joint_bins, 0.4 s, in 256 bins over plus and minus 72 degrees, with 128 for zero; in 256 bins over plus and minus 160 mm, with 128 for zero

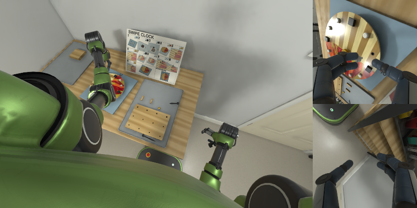R joints 11 -14 110 -14 -102 -69, 384 -252 753, 24 35 -91, 52 74 42, 56, tips 0 -37 145, 12 36 147, -12 36 147. L joints 36 40 68 5 -96 156, 538 569 938, -45 -8 -89, 88 16 -45, 27, tips 0 23 129, 12 -22 131, -12 -22 130. Torso joints 618. Base. Camera 92 23 1604, 43 16 -89, 34 -94 0

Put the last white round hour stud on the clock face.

128 128 128 128 128 128 113 128 128 128 128 128 128 128 128 128 126 141 96 123 135 128 56 128 128 128 128 128 128 128 128 128 128 128 128 128
